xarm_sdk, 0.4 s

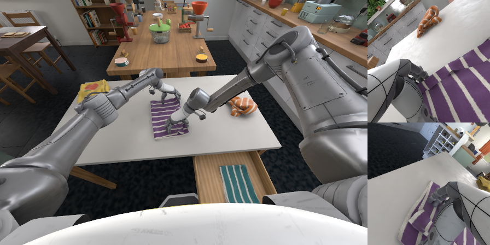R 533 -9 816, 1 1 -100, -17 99 1, 92, tips 10 -2 134, 25 106 135, 6 105 135, -12 105 131. L 765 29 817, 0 0 -100, -16 99 0, 91, tips 10 2 134, 25 -106 135, 7 -105 135, -11 -106 132. Base. Camera 131 -7 1414, 60 -5 -80, -9 -100 0
right.set_servo_cartesian([532.7, -9.5, 816.1, 179.4, 0.5, -170.5])
right.set_gripper_position(750)
right.move_thumb(10.0, -2.3, 133.6)
right.move_index(24.8, 105.9, 134.7)
right.move_middle(6.4, 105.0, 134.8)
right.move_ring(-11.8, 104.5, 131.4)
left.set_servo_cartesian([764.6, 29.2, 816.5, -179.8, 0.2, -170.7])
left.set_gripper_position(749)
left.move_thumb(9.9, 2.3, 134.1)
left.move_index(25.3, -105.5, 135.5)
left.move_middle(6.6, -105.2, 135.0)
left.move_ring(-11.4, -105.8, 131.8)
base.move(0.0, 0.0, 0.0)

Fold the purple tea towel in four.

right.set_servo_cartesian([532.4, -5.8, 814.4, 179.7, 0.4, -170.4])
right.set_gripper_position(835)
right.move_thumb(8.7, -8.1, 133.6)
right.move_index(24.8, 110.3, 135.7)
right.move_middle(6.4, 115.3, 135.7)
right.move_ring(-11.8, 111.1, 131.5)
left.set_servo_cartesian([763.5, 33.5, 814.8, -180.0, 0.1, -170.7])
left.set_gripper_position(846)
left.move_thumb(9.4, 8.9, 133.4)
left.move_index(24.4, -110.6, 135.5)
left.move_middle(5.8, -114.7, 134.9)
left.move_ring(-11.5, -110.9, 130.8)
